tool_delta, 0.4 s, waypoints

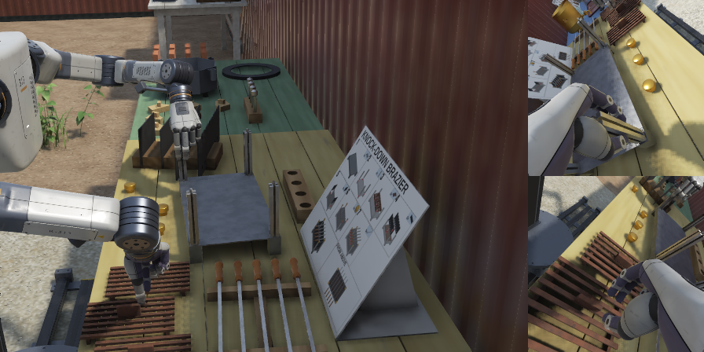R -240 664 1008, -1 100 0, -12 0 99, 24, tips 15 27 124, 24 67 125, 6 66 125, -10 40 66, -21 39 59. L -230 612 1586, 2 100 -1, -23 1 97, 15, tips 15 -32 124, 24 -61 126, 7 -62 125, -10 -43 56, -22 -41 51. Base. Camera 732, -1 39 92, 100 2 0

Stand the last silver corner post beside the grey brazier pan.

R499448493500500500499i500500500m500500500r500500500l500500500 L500500498500500500507t500505500i500496500m500496500r500501501l500500500 B500500500
